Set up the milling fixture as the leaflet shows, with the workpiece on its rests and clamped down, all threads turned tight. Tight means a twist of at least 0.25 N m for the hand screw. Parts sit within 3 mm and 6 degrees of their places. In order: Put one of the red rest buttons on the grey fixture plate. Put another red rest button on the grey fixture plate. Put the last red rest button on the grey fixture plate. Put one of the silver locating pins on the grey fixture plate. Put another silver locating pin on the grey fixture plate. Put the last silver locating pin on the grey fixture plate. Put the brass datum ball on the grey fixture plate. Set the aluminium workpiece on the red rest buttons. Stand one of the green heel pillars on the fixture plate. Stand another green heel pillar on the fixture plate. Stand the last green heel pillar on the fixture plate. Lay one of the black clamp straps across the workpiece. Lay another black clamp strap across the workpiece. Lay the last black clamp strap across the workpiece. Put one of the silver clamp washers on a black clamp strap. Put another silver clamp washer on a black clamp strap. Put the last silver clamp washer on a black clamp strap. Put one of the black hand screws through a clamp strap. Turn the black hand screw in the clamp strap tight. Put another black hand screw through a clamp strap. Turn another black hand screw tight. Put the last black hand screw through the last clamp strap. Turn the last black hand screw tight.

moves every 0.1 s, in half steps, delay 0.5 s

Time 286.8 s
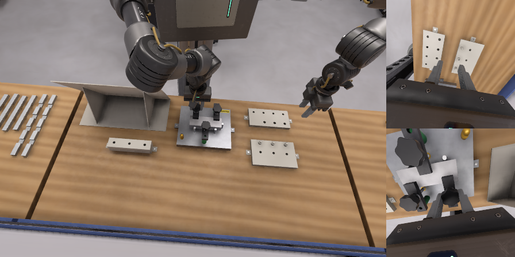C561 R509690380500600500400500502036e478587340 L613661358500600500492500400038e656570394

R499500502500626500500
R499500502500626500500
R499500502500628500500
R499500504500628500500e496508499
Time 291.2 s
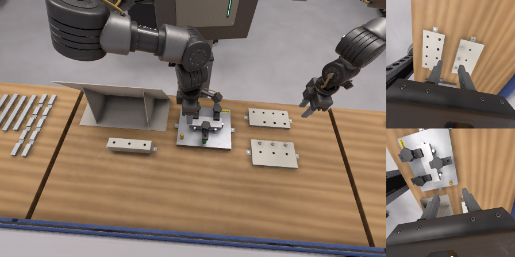C561 R501656347500600500494500400054e448562339 L613661358500600500492500400038e656570394

hold
hold
hold
hold
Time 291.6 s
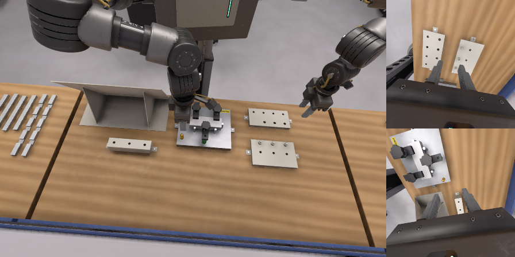C561 R496653339500600500494500400054e440559340 L613661358500600500492500400038e656570394

hold
hold
hold
hold
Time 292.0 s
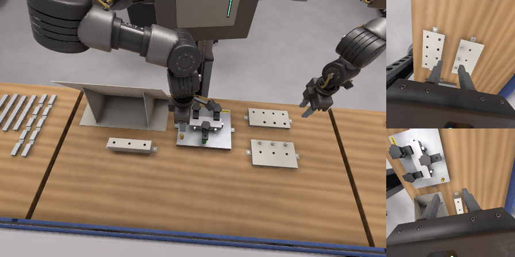C561 R496653339500600500494500400054e440559340 L613661358500600500492500400038e656570394

hold
hold
hold
hold
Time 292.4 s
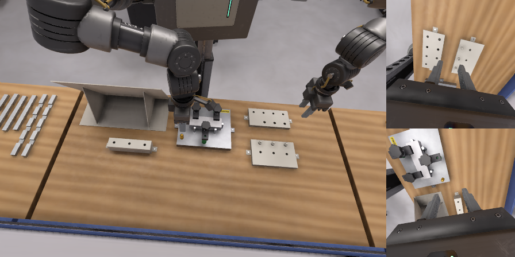C561 R496653339500600500494500400054e440559340 L613661358500600500492500400038e656570394

hold
hold
hold
hold
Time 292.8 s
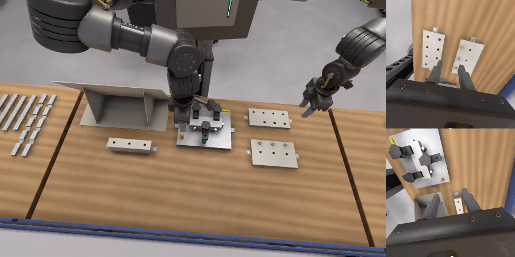C561 R496653339500600500494500400054e440559340 L613661358500600500492500400038e656570394

done
